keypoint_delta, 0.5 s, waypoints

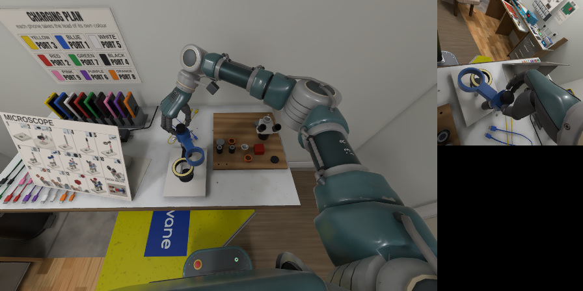R -137 434 389, 0 100 0, -78 0 -62, 38, tips 15 20 125, 24 73 125, 6 73 126, -10 40 66, -22 39 60. Base. Head -6 55. Camera 639, 0 81 58, 100 1 0

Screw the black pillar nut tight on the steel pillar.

R499500500481500509519500488t500499500m500500500r500500500l500500499 B500500500
